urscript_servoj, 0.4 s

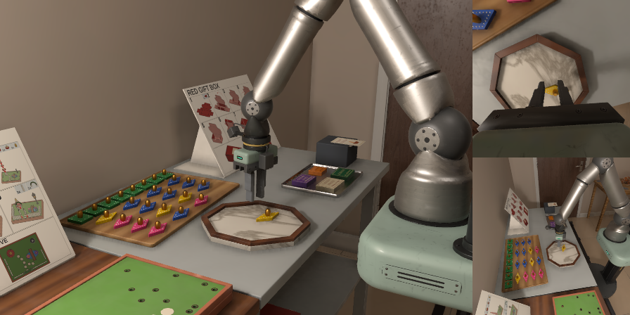R joints 16 30 14 123 -15 28 27, 456 -29 67, 0 0 -100, -29 -96 0, 26. Torso joints 508. Camera -93 1085 526, 46 -84 -28, -88 -48 1
servoj([0.2836, 0.5216, 0.2518, 2.1548, -0.2698, 0.4961, 0.4641])
rq_move(195)
set_torso([0.508])

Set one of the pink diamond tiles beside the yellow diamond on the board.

servoj([0.3001, 0.6704, 0.2902, 1.8596, -0.3001, 0.6576, 0.2938])
